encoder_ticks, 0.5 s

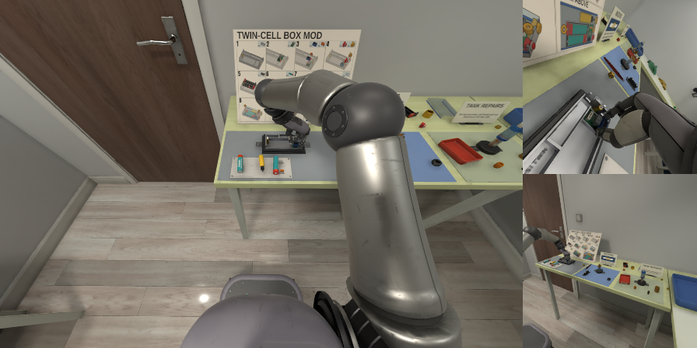R joints 127 -5 23 66 -48 -87 128, 555 -113 31, -5 -2 -100, -8 -100 2, 6, tips 12 26 104, 15 51 106, 5 38 52, -8 36 47. Torso joints 595. Base. Camera 124 0 455, 58 1 -82, 1 -100 0
3495,1988,2304,2800,1503,1053,3499,6,12,26,104,15,51,106,5,38,52,-8,36,47,595,0,0,2048

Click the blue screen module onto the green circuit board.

3498,1988,2305,2799,1505,1050,3496,0,14,40,100,15,37,100,5,38,52,-8,35,47,595,0,0,2048
